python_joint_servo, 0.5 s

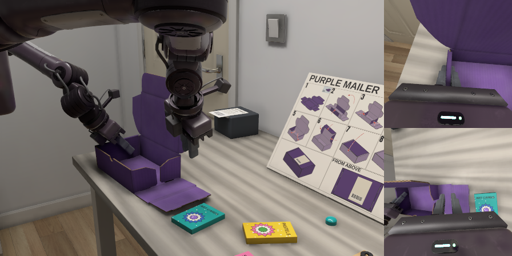R joints 105 71 -120 124 -46 -8 -34, 456 -198 961, 34 33 -88, -7 -93 -37, 15. L joints 71 46 -105 117 -36 -57 -50, 483 109 874, 64 -6 -77, -10 -100 0, 9. Torso joints 770. Base. Camera -92 -834 1269, 63 72 -30, 75 -66 -2
right.servo_j([1.832, 1.242, -2.091, 2.172, -0.805, -0.132, -0.593])
right.gripper.move(0.015)
left.servo_j([1.236, 0.802, -1.836, 2.038, -0.629, -0.993, -0.878])
left.gripper.move(0.009)
torso.move(0.770)
base.move(0.000, 0.000, 0.000)

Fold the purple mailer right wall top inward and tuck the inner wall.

right.servo_j([1.696, 1.415, -2.151, 1.975, -0.580, 0.168, -0.882])
left.servo_j([1.268, 0.970, -1.981, 2.063, -0.193, -0.740, -1.060])
left.gripper.move(0.004)
